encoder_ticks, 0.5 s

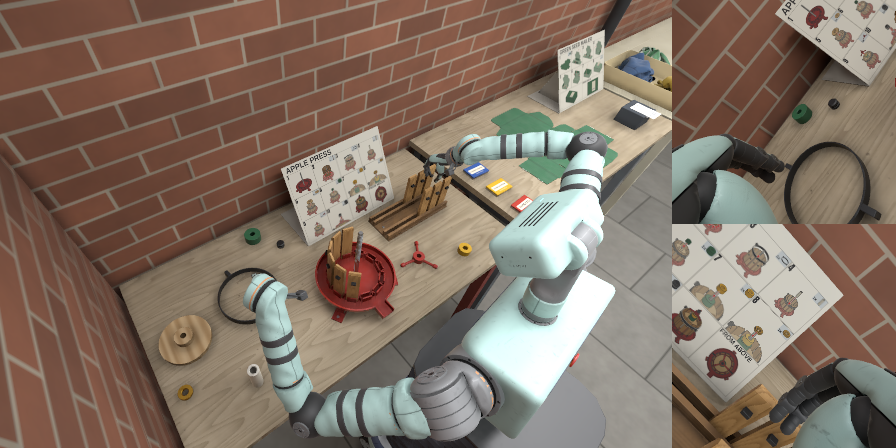R joints 112 93 -116 107 85 -48 67, 540 -396 216, 0 0 -100, 99 -12 0, 25, tips 13 20 105, 18 58 105, 4 58 105. L joints 42 39 12 110 96 -134 52, 524 318 242, 0 0 -100, -96 30 0, 81, tips 13 10 103, 18 -89 104, 3 -90 105. Torso joints 220. Base. Camera 79 527 1092, 46 -46 -76, -68 -73 3
3320,3107,733,3261,3020,1504,2807,25,13,20,105,18,58,105,4,58,105,2522,2490,2181,3295,3146,521,2643,81,13,10,103,18,-89,104,3,-90,105,220,0,0,2048

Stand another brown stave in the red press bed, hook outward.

3279,3091,730,3263,2958,1538,2849,25,13,20,105,18,58,105,4,58,105,2522,2490,2180,3294,3145,521,2642,81,13,10,103,18,-89,104,3,-90,105,220,0,0,2048
